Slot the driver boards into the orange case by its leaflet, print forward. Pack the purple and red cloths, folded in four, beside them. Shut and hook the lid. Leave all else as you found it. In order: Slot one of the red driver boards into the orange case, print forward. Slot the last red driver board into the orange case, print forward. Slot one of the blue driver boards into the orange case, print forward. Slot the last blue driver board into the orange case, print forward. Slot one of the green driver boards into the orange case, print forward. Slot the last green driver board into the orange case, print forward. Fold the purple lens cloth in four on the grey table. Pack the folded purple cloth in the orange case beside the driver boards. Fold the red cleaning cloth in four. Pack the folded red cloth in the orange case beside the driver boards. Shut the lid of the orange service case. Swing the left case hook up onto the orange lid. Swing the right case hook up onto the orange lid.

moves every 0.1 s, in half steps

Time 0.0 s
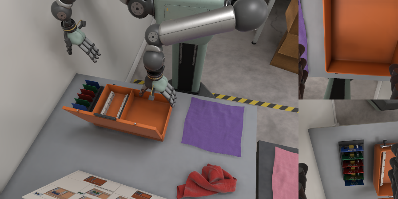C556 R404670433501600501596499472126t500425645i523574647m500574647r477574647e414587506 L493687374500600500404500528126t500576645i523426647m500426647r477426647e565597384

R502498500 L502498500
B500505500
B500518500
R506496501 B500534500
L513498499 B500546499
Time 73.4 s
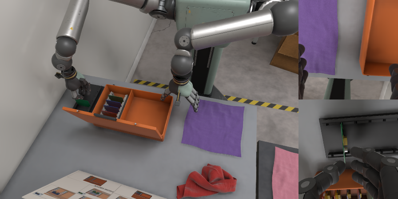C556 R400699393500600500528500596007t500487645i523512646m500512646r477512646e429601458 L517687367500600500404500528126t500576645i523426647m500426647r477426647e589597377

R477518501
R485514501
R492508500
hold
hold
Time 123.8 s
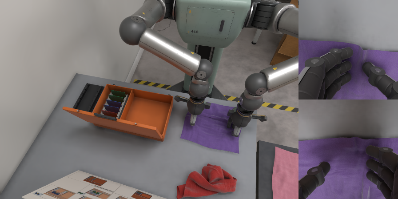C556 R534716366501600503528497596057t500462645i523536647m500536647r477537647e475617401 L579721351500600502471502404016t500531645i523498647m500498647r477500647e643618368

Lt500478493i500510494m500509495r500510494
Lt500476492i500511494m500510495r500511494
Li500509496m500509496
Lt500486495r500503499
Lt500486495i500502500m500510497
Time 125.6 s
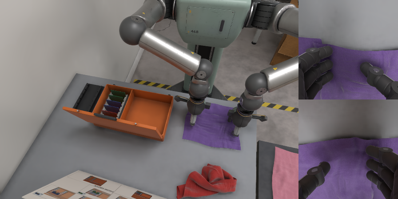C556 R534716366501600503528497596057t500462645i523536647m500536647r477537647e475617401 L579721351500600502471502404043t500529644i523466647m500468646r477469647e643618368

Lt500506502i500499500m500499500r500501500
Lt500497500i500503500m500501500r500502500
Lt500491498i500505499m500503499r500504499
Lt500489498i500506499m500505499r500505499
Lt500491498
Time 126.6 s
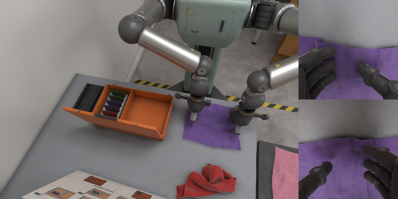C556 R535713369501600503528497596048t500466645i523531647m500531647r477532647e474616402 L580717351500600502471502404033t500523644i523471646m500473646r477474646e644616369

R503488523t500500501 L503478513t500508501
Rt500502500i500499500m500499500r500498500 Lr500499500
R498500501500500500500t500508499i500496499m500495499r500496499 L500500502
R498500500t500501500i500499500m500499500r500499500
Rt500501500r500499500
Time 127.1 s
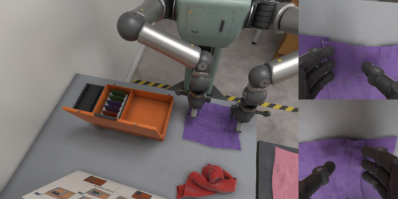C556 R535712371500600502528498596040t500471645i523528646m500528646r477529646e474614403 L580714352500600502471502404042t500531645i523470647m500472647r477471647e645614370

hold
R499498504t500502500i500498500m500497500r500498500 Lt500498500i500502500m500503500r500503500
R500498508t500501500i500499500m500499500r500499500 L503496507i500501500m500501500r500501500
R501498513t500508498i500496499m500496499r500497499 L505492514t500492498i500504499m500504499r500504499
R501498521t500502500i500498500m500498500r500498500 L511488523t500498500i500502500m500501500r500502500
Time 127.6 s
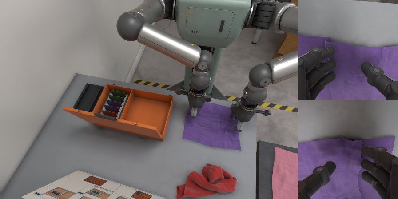C556 R535712373500600502528498596038t500472645i523528646m500527647r477528646e473614403 L581714354500600502471502404038t500528645i523472646m500473646r477473647e646614371

R501498529t500503500i500498500m500497500 L514488530t500497500i500502500m500502500r500502500
R504498534502500499500t500498501i500501501m500500501r500501501 L517492533502500499500t500501501i500499501m500499501r500500501
R504500534i500500501m500501500r500499500 L517494533i500501500m500499500
R505500532t500499500i500499500m500501500 L515496532m500501500
R504502534 L515498534m500501500
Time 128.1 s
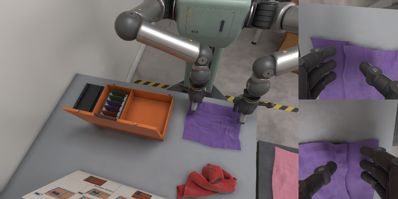C556 R536712380501600503528497596035t500473645i523526647m500526647r477527646e471614404 L585712362501600503471503404036t500527645i523474647m500474647r477474647e652614373

R506506536r500499500 L516502539
R506510534 L516508539r500500499
R505514530 L515516534
R503520523 L512522527e504506501
R501522515 L507524516e501510496
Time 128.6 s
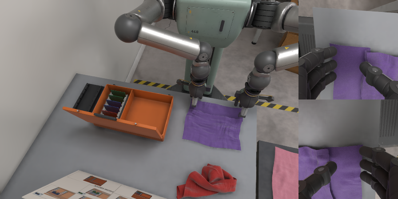C556 R538715388501600503528497596036t500473645i523526647m500526647r477526646e471616403 L590715371501600503471503404035t500527645i523474646m500475647r477474646e656616375

R500522508 L502524509e496512493
R499518504 L501520504
R500512502 L499512504
hold
hold
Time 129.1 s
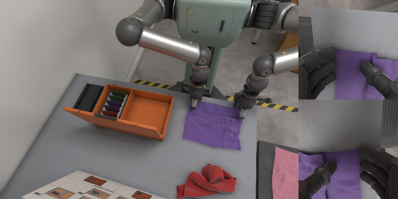C556 R538720389501600503528497596036t500473645i523526647m500526647r477526646e471619402 L590720372501600503471503404035t500527645i523474646m500475647r477474646e655618374

R500502502 L500502502
R500504502 L500506502
hold
hold
hold
R497504503 L500502502
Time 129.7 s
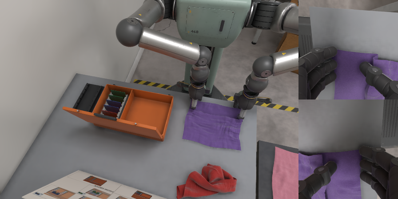C556 R538720389501600503528497596036t500473645i523526647m500526647r477526646e472619402 L590721372501600503471503404035t500527645i523474646m500475647r477474646e655619373

R498506501 L500506502
Rt500500501
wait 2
R499506504t500502501i500497500m500496500r500497500 Lt500497500i500503500m500504500r500503500
Rt500504500i500495500m500495500r500495500 Lt500496500i500505500m500505500r500504500
Rm500495500
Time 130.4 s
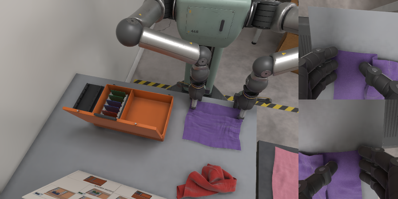C556 R538720389501600502528498596032t500474645i523523647m500523647r477523646e472619402 L590721371501600502471502404031t500526645i523476646m500477647r477476646e655619373

Rt500504499i500498500m500498499r500499500 Lt500499500i500501500m500501500r500501500
Rt500513496i500494498m500494498r500495498 Lt500492498i500503499m500504499r500503499
Rt500521493i500490497m500490497r500491497 Lt500483495i500508498m500509497r500508498
Rt500521492m500490497r500491497 Lt500477492i500511497m500512496r500511497
Rt500513495i500493498r500493498 L499502504t500482493
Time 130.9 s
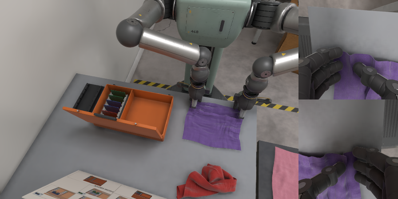C556 R538721389501600503528497596006t500490640i523514644m500514644r477515644e472620402 L590722372501600503471503404009t500513641i523484645m500486644r477484645e655619373

Rt500503500i500497500m500497500r500497500 Lt500492497m500505499r500505499
Rt500496503i500500501m500500501r500500501 Lt500501502i500502501m500501501r500501501
Rt500497503i500500501m500500501r500500501 Li500501501m500502501r500501501
Rt500505500i500495500m500496500r500496500 Lt500495499i500505499m500506499r500505499
Rt500509497i500494499m500494499r500493499 Lt500491496i500506498m500507498r500507498
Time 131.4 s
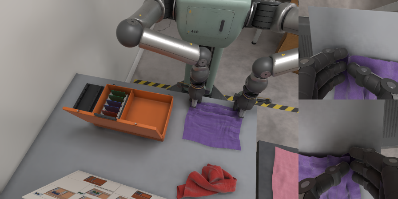C556 R538721389501600503528496596000t500494640i523510644m500510644r477511644e472620402 L590722372501600503471503404000t500506640i523491644m500490645r477490644e655619373

Rt500511495i500492498m500492498r500492498 Lt500489495i500507498m500508497r500507498
Rt500510495i500493498m500492498r500493498 Lt500489495i500505499m500510497r500505499
Rt500509496i500494499m500491498r500495499
Rm500490497r500496499 Li500503500m500512497r500503500
Rt500509496 Lt500491496
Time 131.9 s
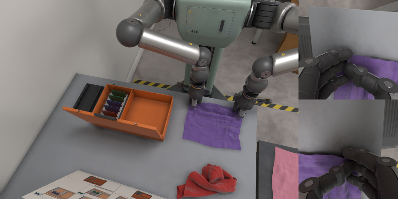C556 R538721389501600503528497596000t500499639i523501642m500510645r477502642e472620402 L590721371501600503471503404000t500502639i523497643m500489646r477497642e655619373

Ri500498500m500489497r500498500 Lt500491496i500503499m500513495r500503499
Rt500510495m500488496r500498500 Lm500513495
Ri500498499r500498500 Lt500492497m500514495r500502500
Rt500510495i500498499m500487496 Li500502500r500502500
Rr500498500 Lt500492496
Lt500491495i500502500m500515494r500502499
Rt500511494i500499500 Lm500516494r500502499
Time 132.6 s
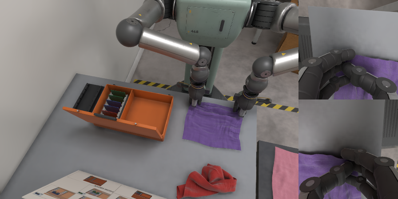C556 R538721389501600503528497596000t500499640i523499642m500510646r477499642e472620402 L590721371501600503471503404000t500500639i523501642m500489647r477500642e655619373

R499500504m500486495 L499500504
R499494504498500500500i500499500r500499499 L499494504r500502500
R500484502496500501500i500499500 L500484502498500501500i500501500r500502500
R500472502i500498500r500498499 L500474502496500501500t500492496m500515494
R500466500496500501500m500484494r500499500e502474509 L500466502496500501500i500501500m500516493
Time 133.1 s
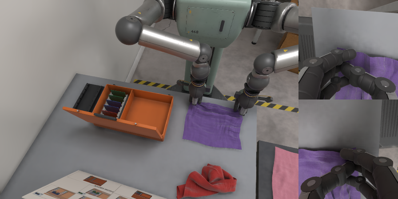C556 R538717389500600501528499596000t500501639i523497642m500511647r477498641e471618403 L590717371500600501471501404000t500497638i523502642m500490648r477502642e656618374

R499466498t500510495e500472510 L499464498496500501500i500501500m500517493r500501500
R497466497 L497466497t500492496i500501500r500501500
R497466497r500499500 L497468497i500501500r500501500
R497468495t500511494i500499500m500483493 L497468495t500492496i500501500r500501500
R497478497m500482493r500498500 L497476497t500492496i500501500m500518493r500501500
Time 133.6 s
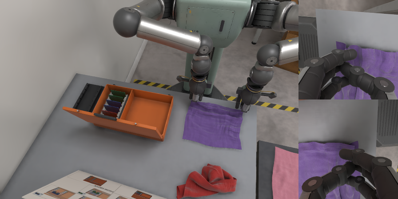C556 R537708387500600500529500596000t500502640i523496642m500511648r477497642e471611405 L589709370500600500471500404000t500497638i523504642m500489648r477503642e658613377

R498490500i500499500 L498490500t500495498i500499501m500516494r500499501
Ri500499500 Lt500501500i500496502m500513495r500496502
Rt500510494 Lt500507503i500494503m500509497r500494503
Rt500505496i500502501m500485494r500502501 Lt500509504i500493504m500507498r500493504
Rt500498499i500508503m500492496r500508503 Lt500511504i500492503m500503499r500492503
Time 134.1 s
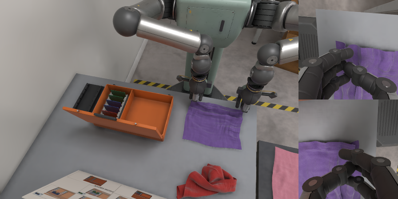C556 R537708387500600500528500596000t500501640i523496642m500511648r477496642e471610406 L589708370500600500471500404000t500502641i523497645m500491649r477497646e658613377

R500502502t500481503i500517504m500508499r500517504 L499502504t500517504i500487502m500493499r500487502
R500506498t500469504i500528504m500517500r500528504 L497506503t500520503i500485501m500490500r500485501
R501510496i500530503m500523500r500530503 L497510505502500499500t500517501i500485500m500486499r500486500
R499512496502500499500t500475502i500522501r500522501 L497512505m500491499
R499514496t500486501i500513500r500513500 L497514505t500505500
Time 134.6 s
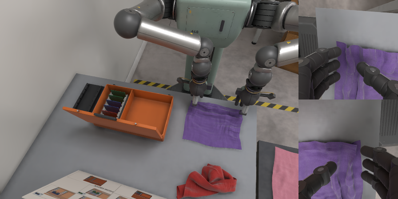C556 R538710386501600501528498596044t500470644i523529647m500532648r477529647e471612405 L589711370500600501471501404027t500523644i523480646m500479647r477480646e657614376

R499514498 L497514505502500500500
R500514498502500500500m500501499 L499512506t500500501
R500514498 L499514504502500499500
R500514498m500499499 L499514504m500501499
R498514500500500498500 L497514503t500499500
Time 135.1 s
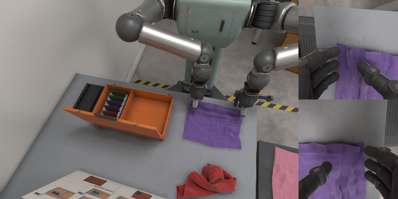C556 R538714385501600503528497596051t500465645i523533647m500533646r477533647e472615403 L589715371501600503471503404028t500524645i523478646m500478647r477479646e656616374

R498514501 L499514504
R500514502 L499514504
R500514500 L499514504
R500514500500500500500 L499512504
R498512501 L500512502
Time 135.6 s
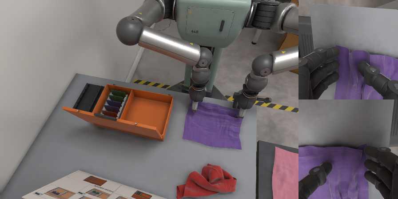C556 R538719384501600503528497596050t500465645i523533647m500533646r477533647e472618402 L589719371501600503471503404027t500523645i523478646m500479646r477479646e655619373

R497508503 L500508502
R499506504 L499504504
L499502504
R500500502 L500500502
hold
hold
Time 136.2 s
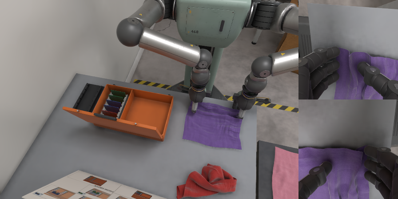C556 R538720384501600503528497596050t500465645i523533647m500533646r477533647e472619402 L589721371501600503471503404027t500523645i523478646m500479646r477479646e655620373

R498502501 L500500502
R498504501 L500502502
R500504502 L500504502
R499504504
L499502504
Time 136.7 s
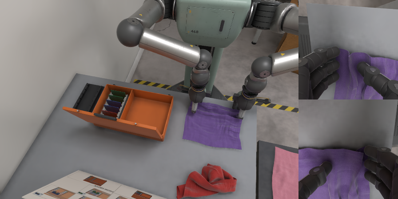C556 R538720384501600503528497596050t500465645i523533647m500533646r477533647e472619402 L589721371501600502471503404027t500523644i523478646m500479646r477479646e655620373

R500504502 L499502504502500499500
Rt500500501
Rt500500501 Lt500500501
Rt500501501i500498500m500499501r500498500 Li500501500m500501500r500501500
Rt500504500i500495500m500495500r500495500 Lt500499500m500500501r500500501
Rt500505500 Lt500497499m500501500r500502500
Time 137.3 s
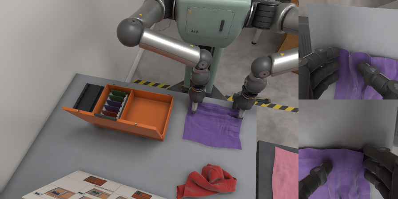C556 R538720384501600502529498596048t500466645i523532647m500532647r477532647e472619402 L589721371501600503471503404027t500523645i523479646m500479646r477479647e654620372

Ri500495500m500495500r500495500 Lt500499500r500501500
Rt500503500i500499500m500499500r500499500 L499504504
Rt500507499i500497500m500498500r500498500 Lt500498500i500501500m500502500r500502500
Rt500508498i500497499m500497499r500497499 Lt500494499i500503500m500503500r500504499
hold
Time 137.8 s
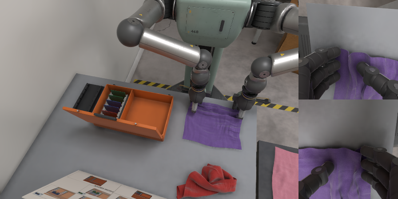C556 R538720384501600502529498596040t500469644i523527647m500527646r477527647e472619402 L589721371501600503471503404024t500522644i523480646m500481646r477481647e654620372

Rt500507499i500497499r500497499 Lt500500501i500500501m500501500r500501500
Rm500498500 Li500499500
Ri500498500r500498500 Lt500498500i500501500m500501500r500501500
Rt500504500i500498500m500498500 Lt500495499i500504499m500503499r500503499
Ri500498500m500498500r500498500
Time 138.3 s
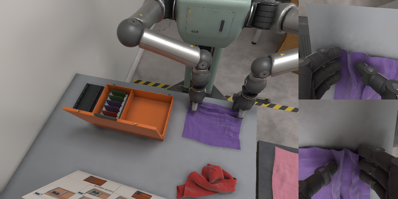C556 R538721384501600503528497596032t500475644i523524646m500524646r477524646e472620402 L589721371501600503471503404019t500519644i523482646m500483646r477484646e654620372

Rt500504500i500498500m500498500 Lt500500501i500501500m500500501r500500501
Ri500498500m500498500r500498500 Lt500498501i500502501m500501501r500501501
Rt500504500i500498500m500498500 Lt500499500i500500501m500499500r500499500
Ri500498500m500498500r500498500 Lt500501501m500501500r500501500
Rt500503500i500498500m500498500r500498500 Li500501500
Rt500503499i500498500r500498500 Lt500497499i500503499m500502500r500502500
Rt500503499i500498500m500498500r500498500 Lt500494498i500504498m500503499r500504499
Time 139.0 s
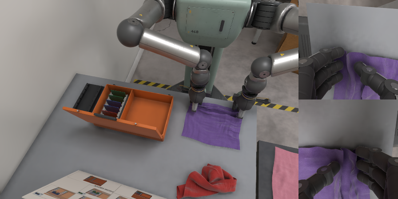C556 R538721384501600503528497596024t500478643i523520646m500520646r477520646e472620402 L589721371501600503471503404015t500517644i523485646m500485646r477486646e654620372

Rt500503500i500498500 Li500503499m500503499
Rt500503500
Rm500499500r500499500 Li500501500
Rt500503500i500498500m500498500r500498500 Li500501500m500502500
Li500501500r500501500
Rt500503500i500498500
Ri500498500m500498500r500498500 Lt500498500i500501500r500501500
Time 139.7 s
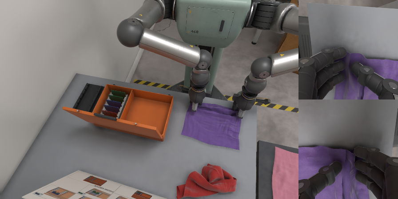C556 R538721384501600503528497596018t500482643i523518646m500518646r477518646e472620402 L589721371501600504471504404007t500512643i523488646m500488646r477488646e654620372

Rt500503500
Ri500498500 Li500501500r500501500
Rm500498500r500498500 Lt500499500i500501500m500501500r500502500
Rt500503500i500498500 Lt500502502i500501501m500501501r500501501
Lt500500502i500503501m500503501r500503501
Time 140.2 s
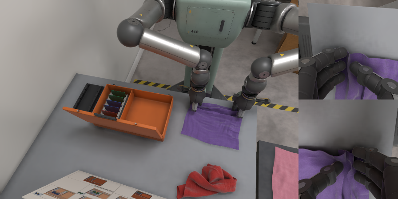C556 R538721384501600503528497596014t500484643i523515646m500516646r477515646e472620402 L589721372501600504471504404006t500512643i523489646m500488646r477489646e654620372

Rt500503499i500498500m500498500r500499500 Lr500503501
Rt500503499r500498500 Lt500498501i500505500m500505500r500504500
Ri500498500 Lt500497501i500505500m500505500r500505500
Rm500498500 Lt500496501i500505500m500505500r500506500
Rt500502500r500499500 Lt500496500i500505500m500506500r500505500
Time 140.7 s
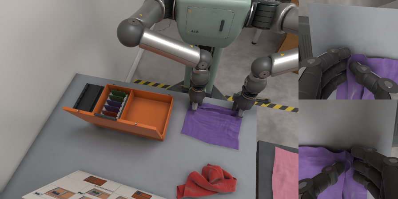C556 R538721384501600503528496596011t500486643i523514646m500514646r477513646e472620401 L589721371501600504471504404002t500510645i523495647m500491648r477494647e654620372

Rm500498500 Lt500494500i500505500m500502499r500506500
Rt500502500i500498500r500499500 Li500504500
Lt500496498i500501499m500505498r500502499
Rm500498500r500499500 Lt500493497i500503499m500509498r500504498
Rt500502500i500498500r500498500 Lt500491496i500503498m500510497r500505497
R498502501t500506498i500496499m500495499r500496499 Lt500487494i500505498m500512496r500506497
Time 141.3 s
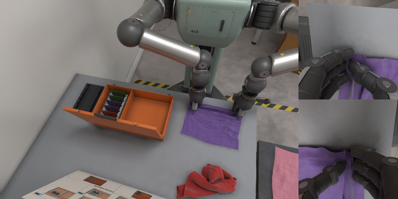C556 R538721384501600503528496596009t500487643i523513646m500514646r477512646e472620401 L589721371501600503471504404000t500508646i523500646m500491648r477499646e654620372

Rt500508497i500495498m500494498r500495499 Lt500485493i500505498m500513496r500506498
Rt500508497i500494498m500494498 Lr500505498
Rm500494498r500497499 Lm500513495
Rt500505499
Rt500504499i500498500m500494499r500498500
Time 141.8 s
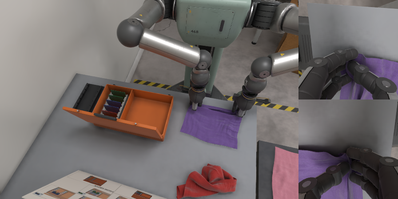C556 R538721384501600503528496596000t500494641i523506644m500511645r477507644e472620401 L589721371501600504471504404000t500508646i523505644m500490648r477501645e654620372

hold
Rt500504498i500498500r500498499
Rt500505498m500493498r500497499
hold
Ri500499500
R498498501 L500502502
R498494501 L500498502
R498488501i500499500 L500490502
R500480502m500493498 L501480502
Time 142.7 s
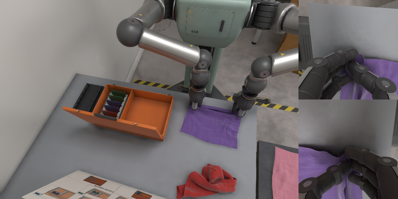C556 R538720384501600503528496596000t500494642i523505644m500511646r477505644e472619402 L589720371501600504471504404000t500507645i523505644m500490648r477502645e654619373

R500474502i500499500r500498500 L500474502e504482507
R499470504t500506498 L498470501498500501500e502480509
R500470502i500499500 L498470500
R500472502498500501500m500492498 L498470500
R498472501t500506497r500498499 L499472498498500500500
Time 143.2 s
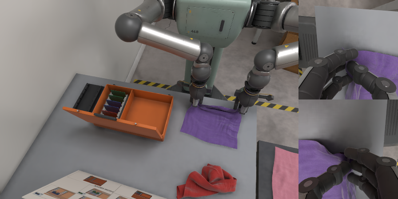C556 R538713384501600503528497596000t500494642i523504644m500511647r477504644e472615404 L589713371501600503471503404000t500507645i523505644m500490648r477503645e656615375

R498470500t500507497i500499499 L497472497
R498472500498500500500 L497472497
R498472501i500499500m500491497 L497470495498498501500
R500472502498500500500r500499500e500478510 L497472497e502482511
R500474502498500501500 L499474498498500500500e496476509
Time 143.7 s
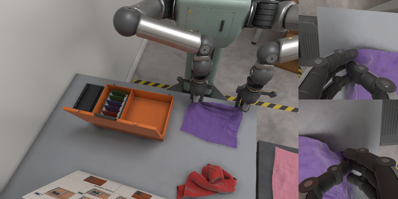C556 R538705384501600501528499596000t500494643i523503644m500511647r477503644e471610406 L588706369500600501472501404000t500507645i523505644m500490648r477503645e657611377

R498478501i500499500 L497478497e496476507
R498486500r500498500 L497486497e495482505
R498492500 Le497488503
hold
L500498502
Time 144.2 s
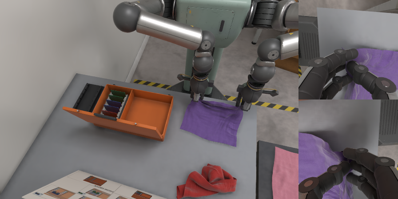C556 R538702384500600500528500596000t500494643i523502644m500511647r477502645e471607407 L588702368500600501472501404000t500507645i523505644m500490648r477503645e656607379

Rt500508497
hold
Ri500499500
Rm500489496
R497500503t500508496r500498499
Ri500499500
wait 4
R500496502 L498496500
R500492502e503484507 L497492495
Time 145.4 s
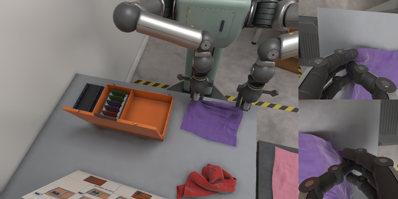C556 R538702384500600500528500596000t500495643i523500644m500511648r477502644e471607407 L588702368500600501472501404000t500507645i523505644m500490648r477503645e656607379

R496486499e504476511 L496484493
R495480495e503474513 L496478493
R494472488e502480511 L496472491
R493468484e500482510 L495468486
R492462482 L492462482
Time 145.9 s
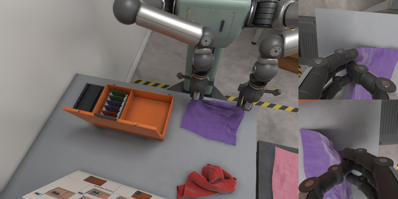C556 R537696381500600500528500596000t500495643i523500644m500511648r477502644e472601410 L587696365500600501472501404000t500507645i523505644m500490648r477503645e655604380

R490456481 L490454479e489468512
R488450479 L490450479e485456519
R488444479e507464522 L488444479498500500500e484462517
R488444481e514454530 L488444481e482466514
R488442481498502500500e514458528 L488442479500502500500e477456521
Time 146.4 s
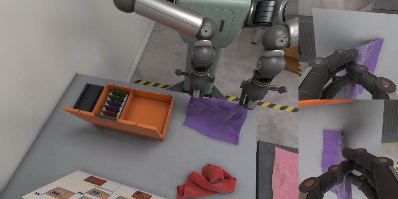C556 R534683375500600501529499596000t500495643i523500644m500511648r477502644e474592416 L584683358500600500471500404000t500507645i523505644m500490648r477503645e652595384

R490440489498508500500 L487440474500508500500e471456520
R491436496500514500500e510466527 L480436471500516500500e466464515
R491436504500522500500e513462532 L477438466500522500500e459470507
R495444511500528500500e510468529 L475446465500526500500e456472504
R501458515500530500500e504480517 L476460470500528500500
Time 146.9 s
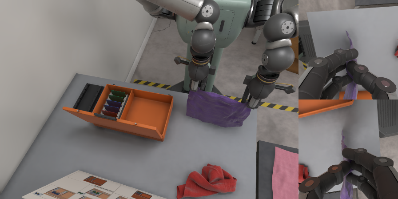C556 R533667374500600500544500590000t500495643i523500644m500511648r477502644e476582424 L579667350500600501457501410000t500506645i523505644m500490648r477503645e643585388

R502476517500528500500e505486514 L479476475498528500500
R506488518500524500500e507486514 L482488479498526500500
R510494519500522500500e506492510 L485492484500524500500
R512496521500522500500e502498500 L487496487500522500500
R512496519500524500500e501502496 L485498486500522500500
